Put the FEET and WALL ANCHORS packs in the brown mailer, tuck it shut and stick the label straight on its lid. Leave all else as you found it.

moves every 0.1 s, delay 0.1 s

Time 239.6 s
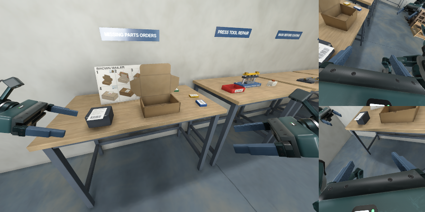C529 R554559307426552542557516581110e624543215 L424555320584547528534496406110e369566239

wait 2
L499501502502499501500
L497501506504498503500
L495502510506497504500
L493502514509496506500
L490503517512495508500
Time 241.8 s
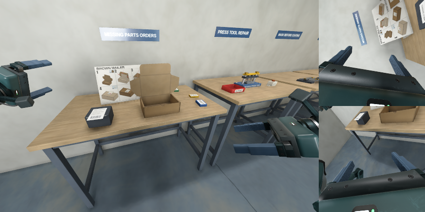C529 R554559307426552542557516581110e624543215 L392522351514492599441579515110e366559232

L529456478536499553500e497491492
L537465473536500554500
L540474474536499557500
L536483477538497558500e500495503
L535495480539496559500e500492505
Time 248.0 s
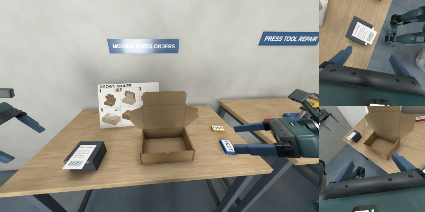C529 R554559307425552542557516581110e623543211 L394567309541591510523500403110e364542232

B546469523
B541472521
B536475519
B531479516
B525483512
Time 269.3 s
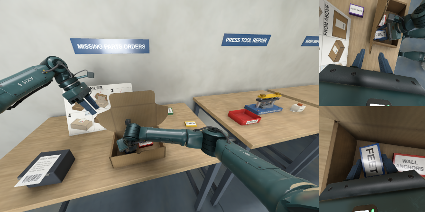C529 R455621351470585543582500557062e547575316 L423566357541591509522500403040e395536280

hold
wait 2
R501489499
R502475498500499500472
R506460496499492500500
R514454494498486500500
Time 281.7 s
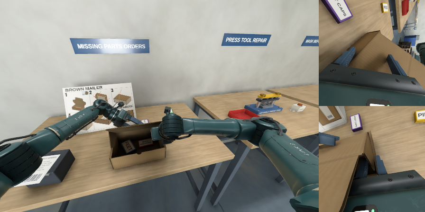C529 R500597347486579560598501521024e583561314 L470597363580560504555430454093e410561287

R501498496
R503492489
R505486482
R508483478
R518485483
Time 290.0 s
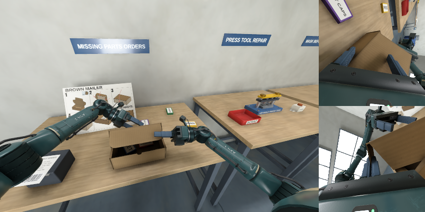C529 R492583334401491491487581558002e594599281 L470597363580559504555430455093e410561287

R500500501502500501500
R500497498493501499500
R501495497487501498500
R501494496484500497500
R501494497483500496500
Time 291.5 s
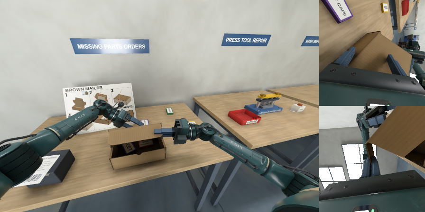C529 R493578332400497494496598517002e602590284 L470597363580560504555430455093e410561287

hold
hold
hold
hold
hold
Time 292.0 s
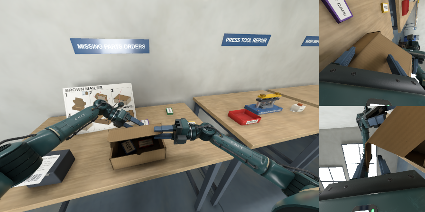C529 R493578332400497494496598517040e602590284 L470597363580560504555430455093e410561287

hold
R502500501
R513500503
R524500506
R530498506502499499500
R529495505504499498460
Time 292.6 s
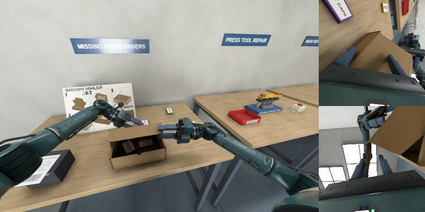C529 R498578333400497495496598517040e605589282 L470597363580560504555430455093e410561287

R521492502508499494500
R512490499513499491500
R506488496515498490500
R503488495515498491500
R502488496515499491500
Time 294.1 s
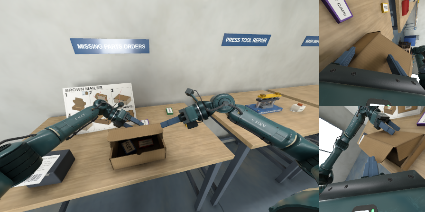C529 R499566329412547504532553578000e609569293 L470597363580560504555430455093e410561287

R472504495515498491500
R472504495515498490500
R472503495515499490500
R472503494515499490500
R472503495514499491500
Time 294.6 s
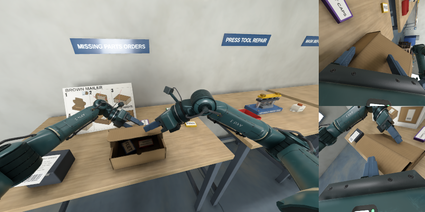C529 R482568326422560519537520591000e590567309 L470597363580560504555430455093e410561287

R476502496512499492500
R482501497510499494500
R491500498
R497500499502500499500
hold
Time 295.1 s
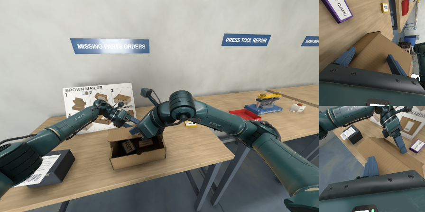C529 R473568324429564528537500593000e580565314 L470597363580559504555430455093e410561287

hold
R502506501 L499500500
R503512501 L498499500
R503518501
R501521501
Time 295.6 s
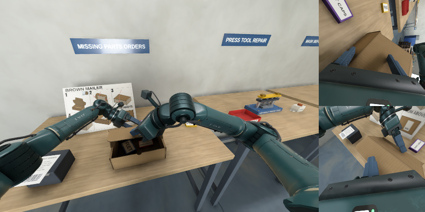C529 R473571324429564529537500593000e581566314 L469597363580560504555430455093e410561287

R500522504
R498522508
R498521512
R497519514 L500501500501500500500
R497519514 L500501500503500501500
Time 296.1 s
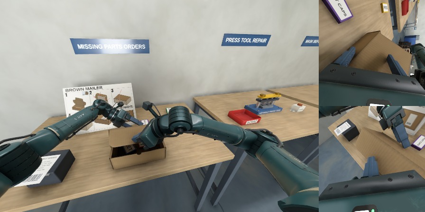C529 R473582327429564528537500593000e583572311 L469596363580560504555430454093e410561287

R498520512 L501502498506500502500
R499518506500501500500 L501502497508500502500
R500515502 L501502497507501501500
R500509501 L500502498504501501500
hold
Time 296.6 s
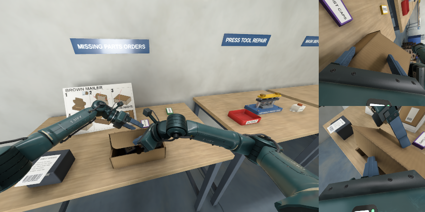C529 R472591331429564528537500593000e583577309 L469597362579561511556436447093e405562285

hold
hold
R501506499 L499501500504500501500
R501510498 L499502500509500502500
R501512496 L499502499511500502500
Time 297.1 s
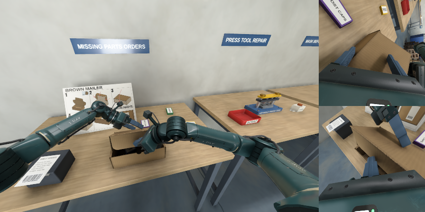C529 R472593330429564529537500593000e584577308 L469597362578561514557441443093e404562284

R501511496 L500502498510500502500
R501511496e503502498 L500503498508500502500
R502509495 L500503498508500502500
R504499492 L501503498507501502500
R506488490499501499500 L501503498507501502500
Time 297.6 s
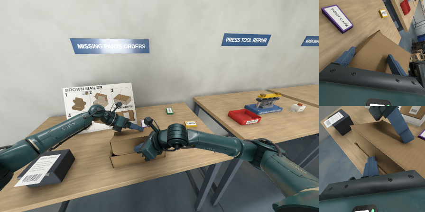C529 R473598327429564529537500593000e585579306 L469597361576561525559453434093e398564279

R508479492498503497500 L501504498507500502500
R510476499497506494500 L500505498507500502500
R510476510496509492500
R508480519496510490500
R504487525496509492500
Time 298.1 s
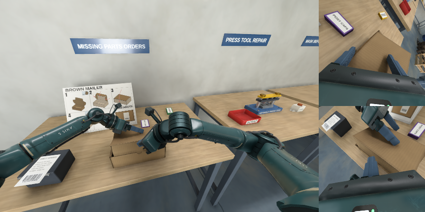C529 R478587328438572532547501588000e584573310 L469598361574559531560461430093e395565277

R501495527497506495500
R499502524
R497507519
R497511510
R499514502
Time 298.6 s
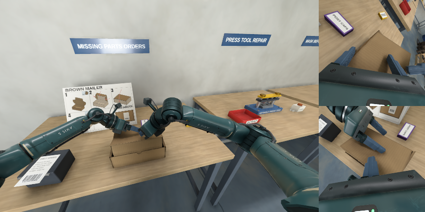C529 R478586340446577534553501585000e578569314 L469598361574559531560461430093e395565277

R501518497
R502521495
R502524495
R501522496 L500500500
R500518497 L498497500500500500500
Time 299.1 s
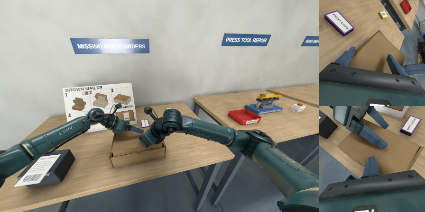C529 R478596338445577534553500585000e580574311 L469598360574560531560462430093e395565277

R499514496 L495493500
R498511496 L491488500
R498508496 L489486499
R499505498 L488485500
L489486500
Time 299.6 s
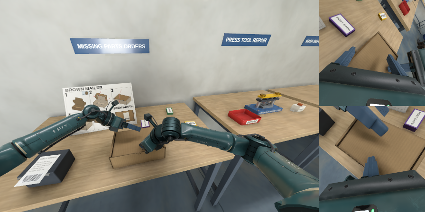C529 R478602337445576534553500585000e581577309 L465592360574560531560462430093e392563276

L491488500
L493490500
L496495500
hold
hold
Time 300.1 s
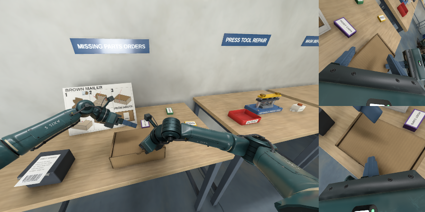C529 R478602337445576535553500585000e581577309 L462588360574560531560462430093e391561275

hold
L500500500
R500498499 L497501498501501502500
R500491499 L491502494503502504500
R499480500 L483503490506503507500
R499471500e496485508 L477504485508504511500
R500471500e496484508 L473505482509505513500
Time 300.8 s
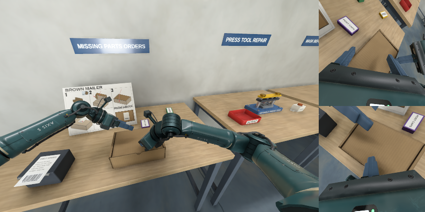C529 R477596336446577534553500585000e580576310 L457589357570564532560471426093e388560272

R500476500e496485507 L471505481509505513500
R500485500e497491504 L470506480509505513500e480490477
R500493500 L470505480509505513500
L470505480508505513500
L470505480508505513500
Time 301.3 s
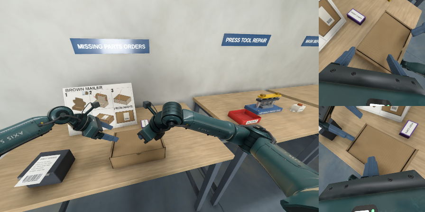C529 R477588336445577534553500585000e579570313 L440592345555574539556502417093e375555257

L470505481509505513500
L471505481509505513500
L475505484508505512500
L481504488506504510500
L488502492503502506500
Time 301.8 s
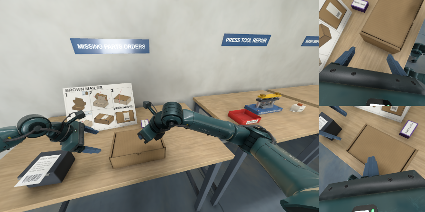C529 R478588336445577534553500585000e579570313 L426595337542578547547526415093e369554246

L495501496501501503500
hold
hold
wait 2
B501499501
B500495509
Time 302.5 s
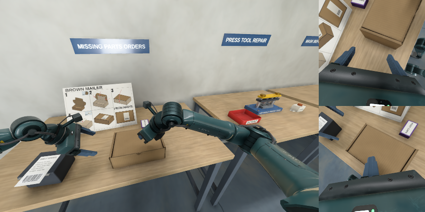C529 R478588336445577534553500585000e579570313 L424595335539579547544529415093e368553243

B500488524
L500499500 B500480540
B500473551
B500471556
B501472554
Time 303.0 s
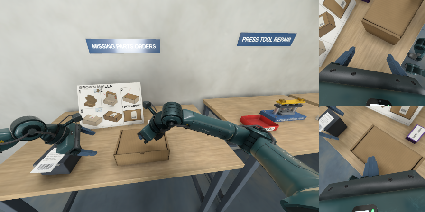C529 R478588336446577534553500585000e579570311 L424595335539579547544529415093e367553246

B501477545
B500484531
B500493514
hold
hold
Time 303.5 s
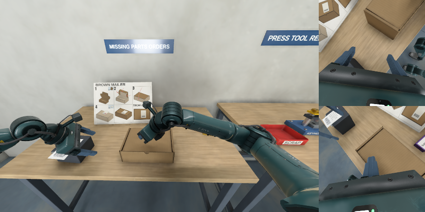C529 R477588336445577534553500585000e579570313 L424595335539579547544529415093e368553243

hold
R500500500
hold
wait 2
R507498502500499500500 L494501494502501503460
R514497504500497500500 L487502489505503506460
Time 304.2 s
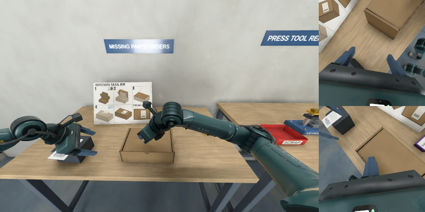C529 R477588336445577534553500585000e579570313 L424595335539579547544529415093e368553243

R522495505500495499500 L481502485507505509460
R526494507500494499500 L479502483508506512460
R528493508500494499500 L477501483508506513463
R529493508500494499500 L476500484508505513500
R529493508500494499500 L473501483509505513500
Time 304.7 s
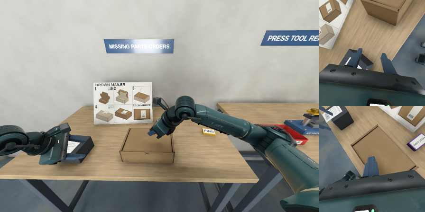C529 R489585339444577529546500589000e590567309 L415596327529579554530546417051e365552231

R529493508499495499500 L471502482509505513500
R529493508499495500500 L469503480509505513500
R529493508500494500500 L468504479509505513500
R529493509500494499500 L467505478510504513500
R527493508500494499500 L467506479510504512500
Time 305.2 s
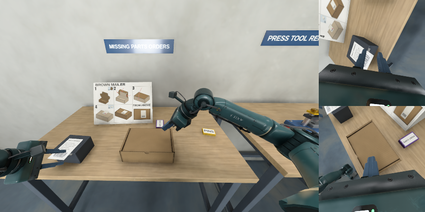C529 R505581344442578522536500593000e602563302 L399597317515574566509565425032e364548212

R523495507500495499500 L474505484508504510500
R518496505500496500500 L484503491505503508500
R510498503 L492502497503501504500
L497501499501500501500
hold
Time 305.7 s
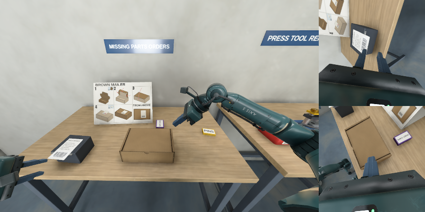C529 R516579347441579518528500596000e607561297 L387599310507567574493575434032e366544199

hold
hold
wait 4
R500500499 L501503506
L501506512500499500500
L502508516
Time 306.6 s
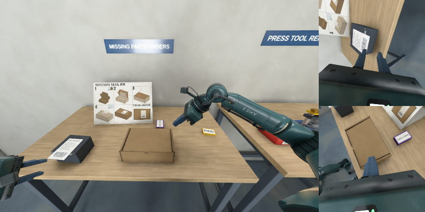C529 R516579346441579518528500596000e607561297 L387599311507567574493574434032e365545200

L502506519
L502504520
L501502519
L501500516
L501499513500500500468
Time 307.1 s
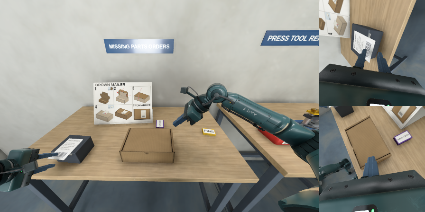C529 R516579346441579518529500596000e607561297 L388602321507567574494574433032e364549210

L501497508
L501494505
L500492504
L500493503
hold
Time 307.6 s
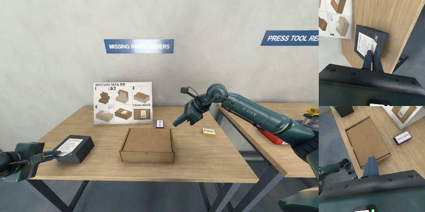C529 R516579346441579518529500596000e607561297 L388600325507567574494574433003e364550214

R499500500
hold
hold
L499493499
L500485499
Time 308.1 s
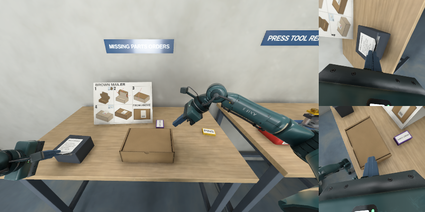C529 R516579346441579518529500596000e607561297 L389599326507567574494574433000e364550214

L500478499
L500473500
L500470501
L501470501
L505472501
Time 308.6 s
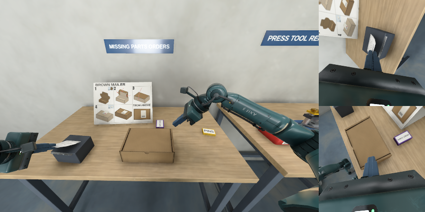C529 R516579346441579518529500596000e607561297 L388587325507567574494574433000e364548213

L512475503500499501500
L529483507e499497520
L545490511e499498531
L552494513500499500500
L552495513
